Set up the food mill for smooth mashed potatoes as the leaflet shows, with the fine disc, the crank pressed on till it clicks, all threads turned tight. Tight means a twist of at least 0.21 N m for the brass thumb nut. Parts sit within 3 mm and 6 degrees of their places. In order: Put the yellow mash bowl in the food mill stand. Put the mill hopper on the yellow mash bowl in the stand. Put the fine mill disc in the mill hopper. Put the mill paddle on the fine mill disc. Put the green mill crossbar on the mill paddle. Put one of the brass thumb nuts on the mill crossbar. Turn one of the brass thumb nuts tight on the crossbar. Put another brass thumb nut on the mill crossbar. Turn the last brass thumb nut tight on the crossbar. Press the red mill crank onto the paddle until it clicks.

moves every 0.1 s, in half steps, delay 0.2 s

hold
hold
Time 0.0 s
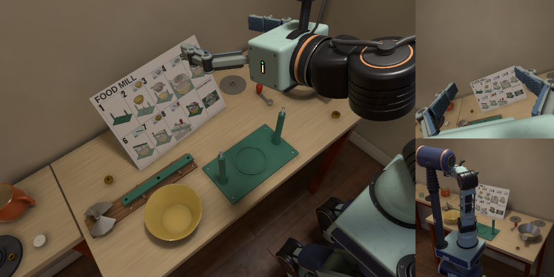C555 R497574354439528574579511561138e626538308

Re498500516
Re497498528
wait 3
B500501500
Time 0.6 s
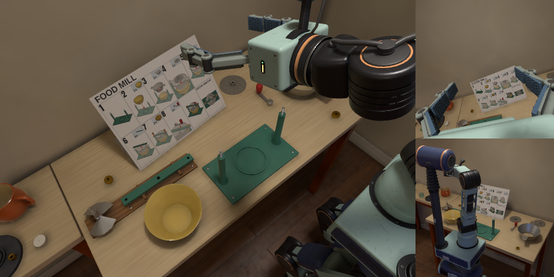C555 R497574354439528574578511561138e626537312

B498505500
B494511500
B490518500
B488524500
B486529500
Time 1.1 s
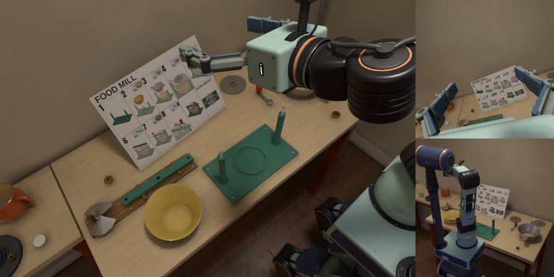C555 R495574351439528574578511561138e624537307

B484532499
B483534499
B483533500
B484531500
B486528500
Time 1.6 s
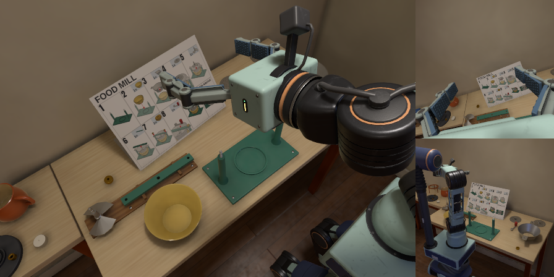C555 R488574334439528574579511561138e616537290

B489523500
B491518500
B494512500
hold
hold
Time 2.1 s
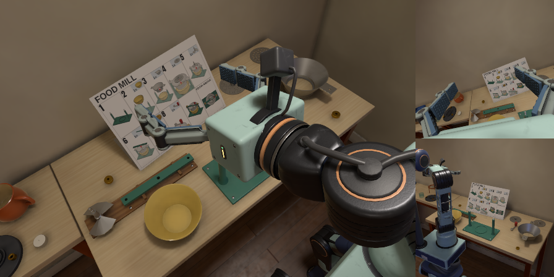C555 R482574321439528574579511561138e611537278

hold
Re498500509 B500501500
Re498500523
Re495500534
Re493500537
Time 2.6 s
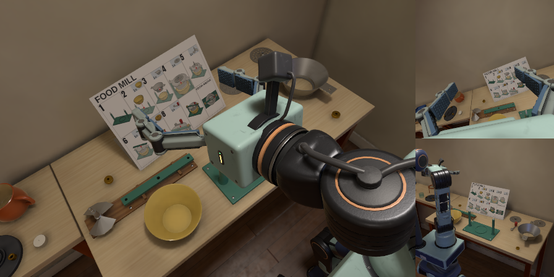C555 R482574320439528574579511561138e611537280

Re493500537
Re491502536
R500502500e490502537
R499502502e489502539
Re489504539
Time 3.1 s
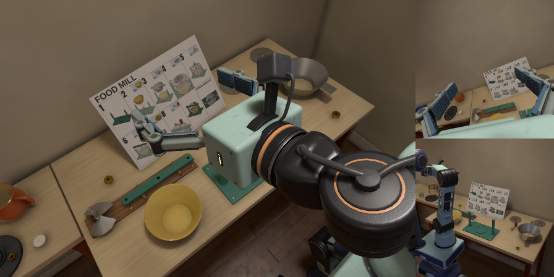C555 R482574320439528574579511561138e609538290

Re487504538
Re486506539
Re485506541
Re484508543
R500502500e482508541
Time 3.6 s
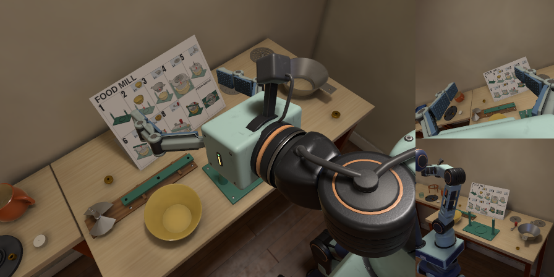C555 R482574320439528574579510561138e605539301

Re480510545
R499502502498500499500e477512545
Re476516547
R499506502498502499460e474514538
R498518499494504498460e481504516
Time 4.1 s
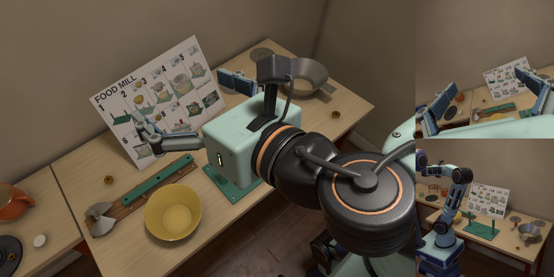C555 R482574320439528574579510561138e600542313

R498534499488506496460e485494497
R500552500482510494460e483490485
R500568500477512491460e478488479
R498578499471514489460e475488477
R497582498468514489462e475490477
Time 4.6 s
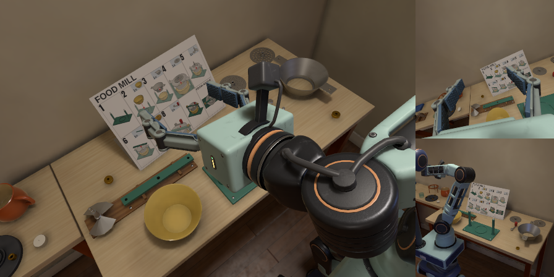C555 R482583320445538574583514555095e595541312

R498584499467516491500e474490478
R500584497469516492500e475492479
R500586497468514494500e477492481
R498588499468514494500e479494482
R498592499468514494500e474492478
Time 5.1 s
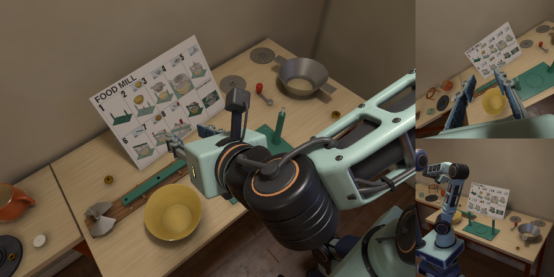C555 R481606320459562567591520537050e588538306

R498598499469514495500e471492469
R500600497477510498500e465492467
R500604497484506498500e458494466
R500596497491502498500e454504498
R500590497496500499500e448518547
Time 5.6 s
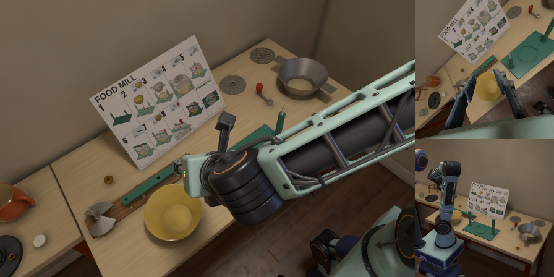C555 R481632320469579554595524520050e578536296

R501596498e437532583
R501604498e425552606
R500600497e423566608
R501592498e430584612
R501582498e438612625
